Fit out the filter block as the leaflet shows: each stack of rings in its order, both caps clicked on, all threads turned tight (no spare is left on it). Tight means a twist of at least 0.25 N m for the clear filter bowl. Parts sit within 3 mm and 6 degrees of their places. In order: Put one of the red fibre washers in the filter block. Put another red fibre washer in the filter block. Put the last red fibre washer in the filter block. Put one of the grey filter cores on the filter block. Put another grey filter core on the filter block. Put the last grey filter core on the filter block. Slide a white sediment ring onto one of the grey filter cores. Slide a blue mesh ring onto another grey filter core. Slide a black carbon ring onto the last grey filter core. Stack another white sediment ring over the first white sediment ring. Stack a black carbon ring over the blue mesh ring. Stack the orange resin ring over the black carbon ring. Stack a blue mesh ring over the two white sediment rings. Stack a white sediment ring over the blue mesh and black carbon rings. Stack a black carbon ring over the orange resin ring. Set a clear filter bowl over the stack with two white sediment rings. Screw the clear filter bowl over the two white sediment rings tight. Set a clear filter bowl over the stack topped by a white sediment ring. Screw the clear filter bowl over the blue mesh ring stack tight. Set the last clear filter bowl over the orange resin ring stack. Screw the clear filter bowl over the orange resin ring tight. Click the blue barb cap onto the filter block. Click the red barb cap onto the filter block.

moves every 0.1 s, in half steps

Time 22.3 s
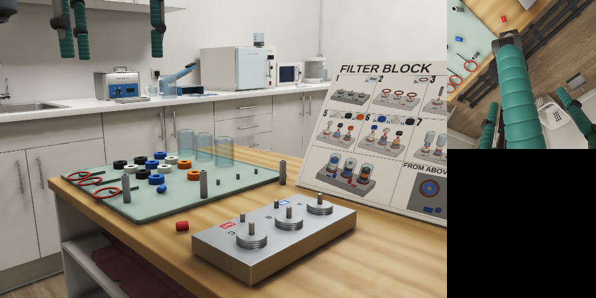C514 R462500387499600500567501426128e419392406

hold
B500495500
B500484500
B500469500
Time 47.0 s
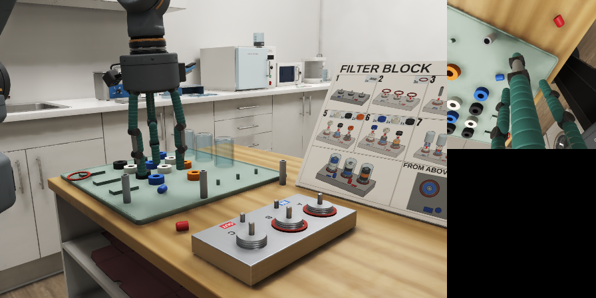C514 R470547425503600504534503406065e420443423

R417500559502492500500
R415500561502490502500
R413500564502490502500
R415500563502490500500
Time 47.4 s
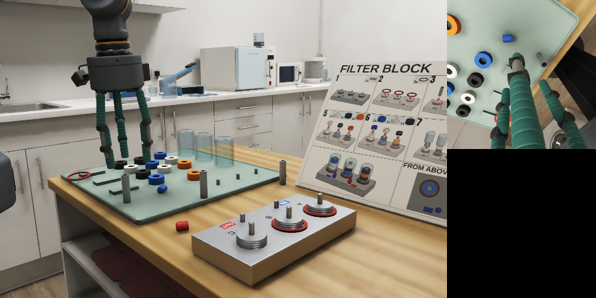C514 R451547439503600505540503408065e404439426

R415500561502492500500
R413498562502492502500
R413498562502490502500
R413502562502490500500
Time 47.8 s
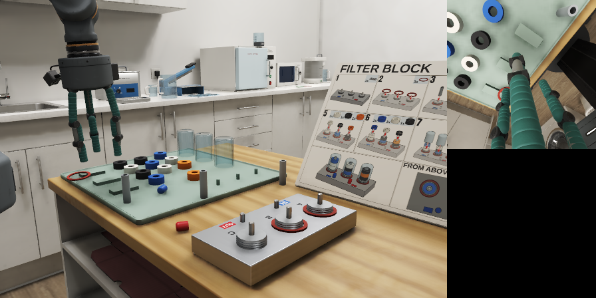C514 R432547452503600506546504411065e390437426

R415504561502490500500
R417514559502492502500
R426526552502492502500
R451540536502494500500
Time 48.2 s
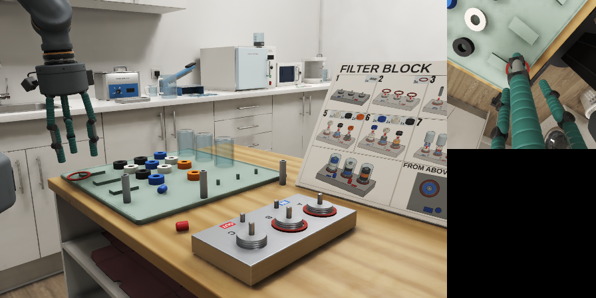C514 R415551463504600506552503415065e382438427

R476546520504496500500
R493530507
R500510500502498502500
hold
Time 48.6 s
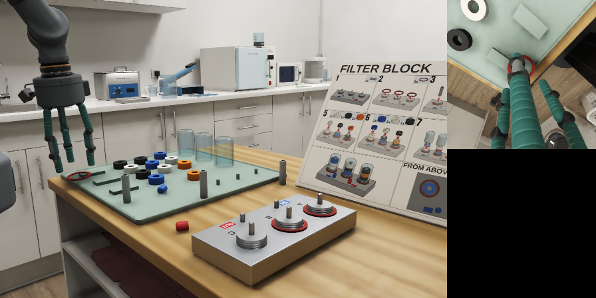C514 R413556465503600507553505415065e384439431

hold
R508510499500500502500
R514518497502500504500
R512522499e517512511
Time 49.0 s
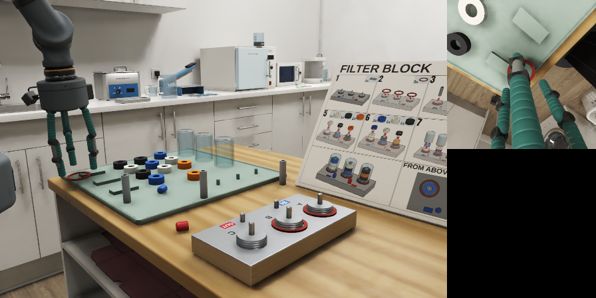C514 R415560465501600508553506415065e387440432

R504522500e513514511
R498520502e509510511
R500518502
R500512502
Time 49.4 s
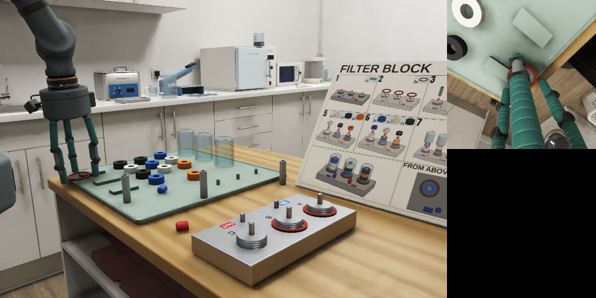C514 R415563465501600508553506416065e389442434

hold
hold
R500498500500500500482
hold
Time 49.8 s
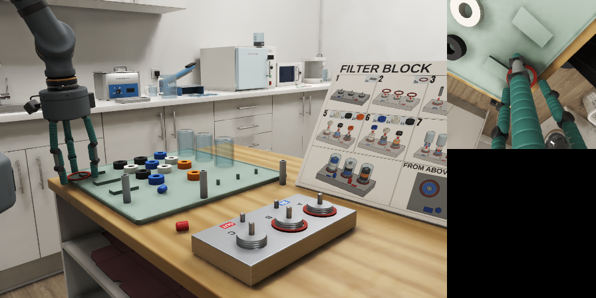C514 R415563465501600508553506416061e389442434

R502500500
hold
hold
hold
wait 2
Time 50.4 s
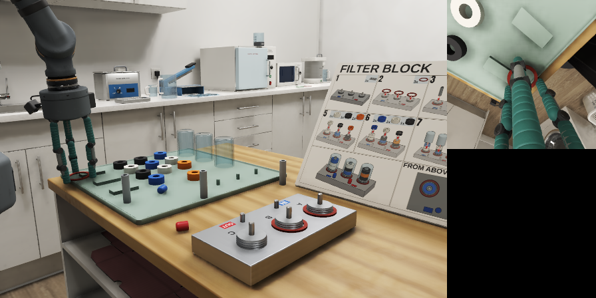C514 R415563465501600509553506416051e389442434

R504472496
R511444489
R528434470498500500500
R548440452496500500500
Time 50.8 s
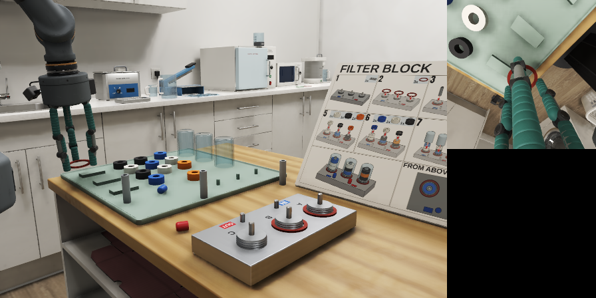C514 R418554462502600509553506416051e385439428

R565456438
R574472427
R578484423496500500500
R578492423494500501500
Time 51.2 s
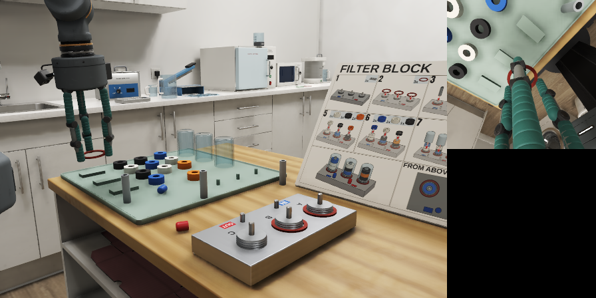C514 R433546448501600508553506416051e389437425

R578498423
R578500423496502500500
R578500423
R576498423496500498500e561514485
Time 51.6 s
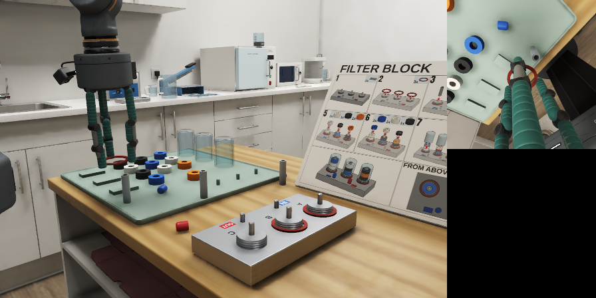C514 R450546431500600506553505415051e402438424

R576498423496500498500
R574500423496500498500
R578500425496500498500
R578500427
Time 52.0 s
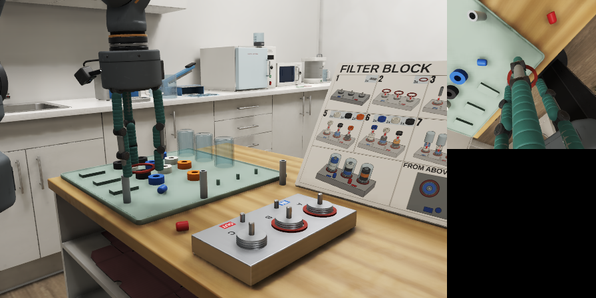C514 R467546415500600504553503415051e417441420

R576498427
R576498425498500498500
R576500425496500498500
R576500427
